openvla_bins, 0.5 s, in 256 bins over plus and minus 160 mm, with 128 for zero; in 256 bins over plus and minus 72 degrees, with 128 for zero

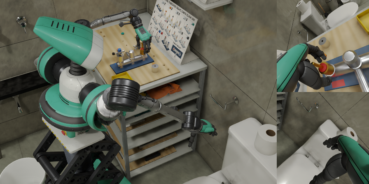R 272 203 1428, 3 75 67, 77 -44 45, 96, tips 15 -12 123, 21 106 124, 4 106 125, -13 107 122, -28 104 102. L 26 -261 1963, 3 74 67, -62 -51 60, 47, tips 15 -16 125, 24 -77 126, 6 -77 125, -10 -40 66, -22 -39 59. Base. Camera 2045, -4 -75 -67

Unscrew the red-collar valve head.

128 128 128 128 128 128 255 128 128 128 128 128 128 128 128 128 128 128 128 128 128 128 128 128 128 128 128 128 94 128 124 128 128 133 128 128 131 128 128 128 128 128 128 128 128 128 128
